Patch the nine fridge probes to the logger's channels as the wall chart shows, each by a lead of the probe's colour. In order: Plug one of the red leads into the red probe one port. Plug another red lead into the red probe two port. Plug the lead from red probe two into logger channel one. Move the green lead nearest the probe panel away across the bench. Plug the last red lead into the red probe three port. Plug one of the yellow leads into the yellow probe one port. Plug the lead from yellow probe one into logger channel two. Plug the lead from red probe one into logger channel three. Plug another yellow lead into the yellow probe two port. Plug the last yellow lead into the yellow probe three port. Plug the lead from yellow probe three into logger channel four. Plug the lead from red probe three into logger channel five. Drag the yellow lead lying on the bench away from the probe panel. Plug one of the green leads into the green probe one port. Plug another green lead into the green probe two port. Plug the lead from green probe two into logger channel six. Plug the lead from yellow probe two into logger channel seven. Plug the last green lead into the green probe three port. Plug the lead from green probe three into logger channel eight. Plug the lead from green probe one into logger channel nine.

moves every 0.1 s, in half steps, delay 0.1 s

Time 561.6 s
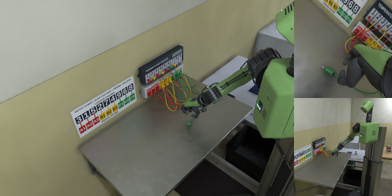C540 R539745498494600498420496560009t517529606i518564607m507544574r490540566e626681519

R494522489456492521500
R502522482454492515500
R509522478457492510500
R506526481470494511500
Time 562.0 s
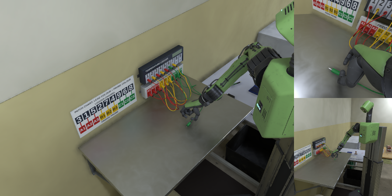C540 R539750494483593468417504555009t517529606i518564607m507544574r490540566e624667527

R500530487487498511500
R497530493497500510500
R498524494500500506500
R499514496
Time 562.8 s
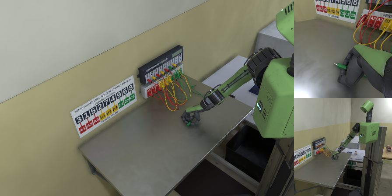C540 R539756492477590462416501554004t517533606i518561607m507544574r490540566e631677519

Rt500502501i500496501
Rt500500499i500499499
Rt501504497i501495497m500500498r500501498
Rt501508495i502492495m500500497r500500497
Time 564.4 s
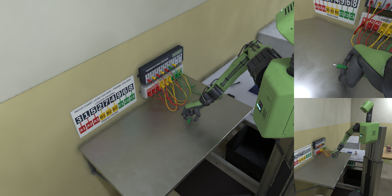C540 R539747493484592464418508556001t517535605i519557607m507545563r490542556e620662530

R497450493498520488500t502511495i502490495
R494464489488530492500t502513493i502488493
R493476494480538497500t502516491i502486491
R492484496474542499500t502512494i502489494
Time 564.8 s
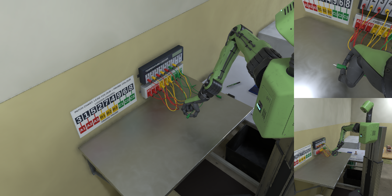C540 R538739491483590460431518570001t517535606i519557607m507545562r490543555e602646536

R491490499472542500500t502510495i502491495
R491492499475538501500
R494496500479532501500
R496496501485522501500
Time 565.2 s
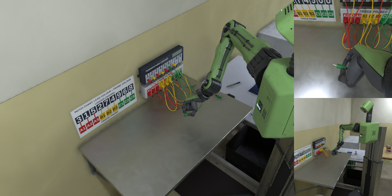C540 R536737491470582451452531582001t518535606i519557607m507545562r490543555e596642536

R498498501494512500500
hold
R500500500
hold
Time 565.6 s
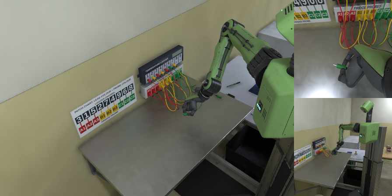C540 R535737491467580451457534584001t518535606i519557607m507545562r490543555e595641536

hold
B500500494
B500500482
B500500468
B500500455
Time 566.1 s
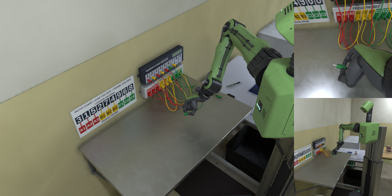C540 R538737493466581452459534585001t518535606i519557607m507545562r490543555e600641537

R503500501 B500500444
B500500434
R502500499 B500500428
B500500424
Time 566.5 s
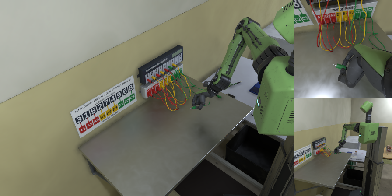C540 R553737506458580458474534591001t518535606i519557607m507545562r490543555e624641539

R502500499500502500500 B500500422
B500500422
B500500425
B500500429
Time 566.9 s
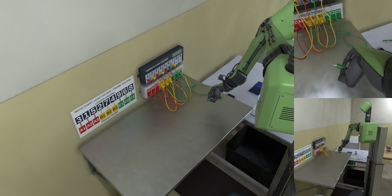C540 R577737519449580469496534594001t518535606i519557607m507545562r490543555e653641534

B500500437
B500500447
R497500500 B500500458
Rt501511495i501489495 B500500471
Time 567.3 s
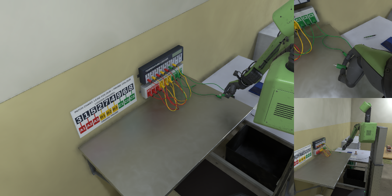C540 R597737525445580478513534593001t518535606i519557607m507545562r490543555e673641527

B500500484
R496498500500498500500
hold
R498500499500500500500
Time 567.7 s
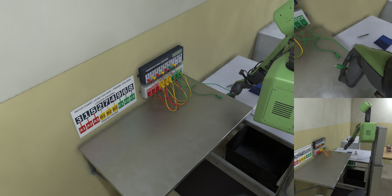C540 R601736525444580480516534593001t517534606i518557608m507545562r490543555e676641526

hold
hold
hold
R492486516507508504500
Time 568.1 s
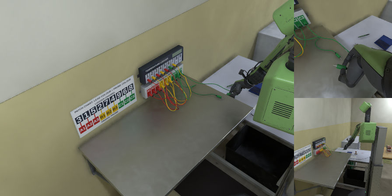C540 R601737525444580480516534593001t517534606i518557608m507545562r490543555e676641526

R482470536514516511500
R472452551520526517500
R468438562524534522500t502514493i503487492
R462428564526542526500t502517491i503484490
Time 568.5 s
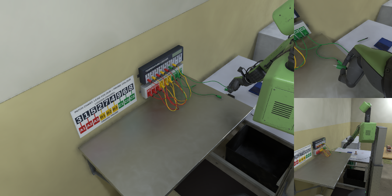C540 R597729534435576497526526593001t517535606i518557608m507545562r490543555e683649520

R455424559522546528500t503519489i504483488
R445422546513548532500t503521487i504481487
R431422537503546533500t503523485i504479485
R416426525495540530500t504524484i505478484
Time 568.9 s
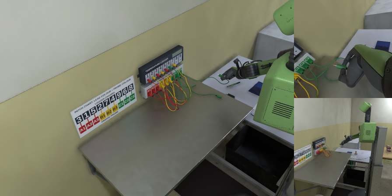C540 R587713546426560529550522583001t517535606i519557608m507545562r490543555e680684503

R408432518487532525500
R401448518478522512500
R395464524472510499500t504523485
R402490535469498482500t503519488i504482488
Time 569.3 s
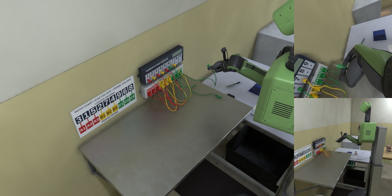C540 R567701551425555537562539568001t517535606i518557608m507545562r490543555e640707498

R418518550468490468500t502515492i503486492m500500499
R434534555467486462500t502513493i502488493
R441536552466482464500t503516491i503485491
R448530545473486476500t503518489i501483489m500500501
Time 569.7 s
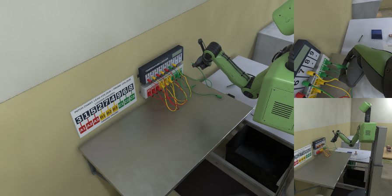C540 R551706560438577516567540563001t516535607i524556608m507545562r490543555e611701504

R457524541483494489500t505521487i499482488
R466516538492500497500t505523485i502480485
R473510535497500501500t505524484i504478484
R483504523499500502500
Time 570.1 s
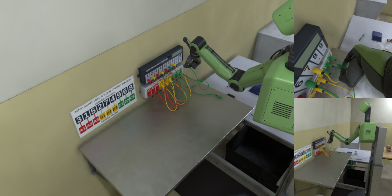C540 R542711567445583503567542561001t516535606i519557608m507545563r490543555e601694508

R494502510i505478484
Rt505521486i504480486
Rt504517490i503484490m500500499r499501499
Rt503513493i502488493m500501498
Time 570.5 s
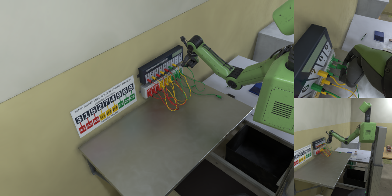C540 R540711570444583503567543561001t517535606i519557608m507545563r490543555e601694509

Rt502511494i502489494m500500499
hold
Rt503512493i498489493m500500501r500500501
hold
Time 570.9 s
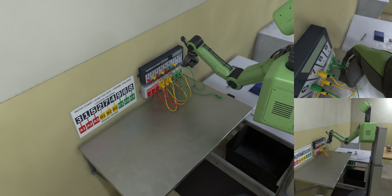C540 R540711570444583503567543561001t517535606i519557608m507545561r489544555e601694509

hold
hold
hold
hold
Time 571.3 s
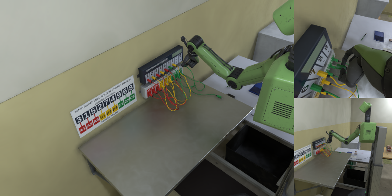C540 R540711570444583503567543561001t517535606i522557608m507546562r489544556e601694509

hold
hold
R494500506499502502500
R489500514499504502500
R485498516496504502500
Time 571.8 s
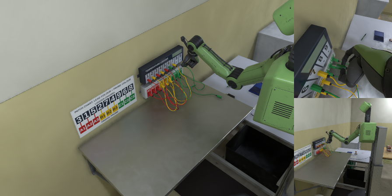C540 R540711570444583503567543560001t517535606i522557608m507546562r489544556e600692509

R485498516496504502500t504512493
R486500515497504501500
R489500514497504501500
R491498511499502502500
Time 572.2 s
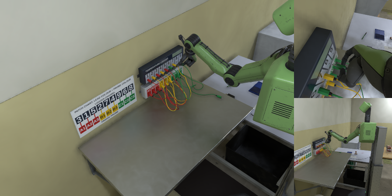C540 R537711574443582503568545557002t519534606i522557608m507546562r489544556e596689511

R493498507
R495500504
R495500504
R494498506t503515492i499486491
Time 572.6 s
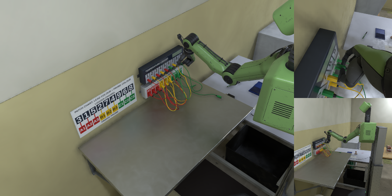C540 R535711575443582503568546556002t519535606i522557608m507546562r489544556e595688511

R494498506t504517491i500484490
R494498506500500500500t504519489i501483489
R497500505t505522487i503481488
Rt505523485i505480486
